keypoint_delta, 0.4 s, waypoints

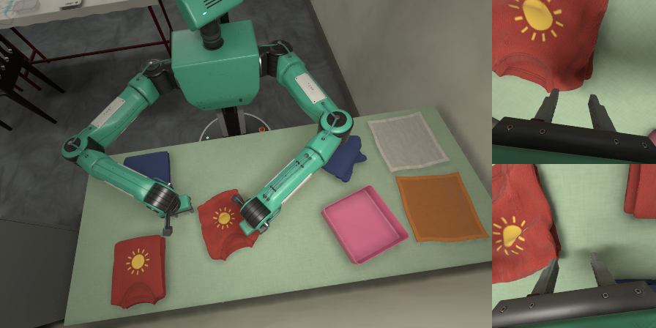R -296 836 172, 1 100 -1, -96 1 -27, 52. L -15 853 123, -1 100 -2, 81 2 59, 49. Base. Camera 947, -6 91 40, 100 6 0

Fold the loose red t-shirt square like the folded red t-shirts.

R501500494493502520497500486 L507510472514499495491501515 B500500500
